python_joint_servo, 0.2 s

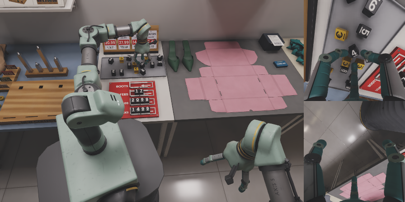R joints 106 41 -76 114 -120 136 116, 412 -185 255, 0 0 -100, 0 100 0, 142, tips 0 -82 147, 71 41 147, -71 41 147. L joints 95 82 -99 86 -121 104 -82, 401 588 60, 0 0 -100, 60 -80 0, 36, tips 0 26 147, 23 -13 147, -22 -13 146. Torso joints 312. Base. Camera 76 -242 915, 25 50 -83, 92 -39 4
right.servo_j([1.845, 0.721, -1.332, 1.982, -2.088, 2.367, 2.024])
right.gripper.move(0.142)
right.move_thumb(0.000, -0.082, 0.147)
right.move_index(0.071, 0.041, 0.147)
right.move_middle(-0.071, 0.041, 0.147)
left.servo_j([1.653, 1.435, -1.726, 1.496, -2.116, 1.807, -1.437])
left.gripper.move(0.036)
left.move_thumb(0.000, 0.026, 0.147)
left.move_index(0.023, -0.013, 0.147)
left.move_middle(-0.022, -0.013, 0.146)
torso.move(0.312)
base.move(0.000, 0.000, 0.000)

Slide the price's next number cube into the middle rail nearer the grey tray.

right.servo_j([1.845, 0.720, -1.332, 1.981, -2.089, 2.367, 2.024])
left.servo_j([1.645, 1.434, -1.732, 1.493, -2.109, 1.788, -1.432])
left.gripper.move(0.035)
left.move_middle(-0.021, -0.013, 0.146)
base.move(0.000, 0.000, -0.001)
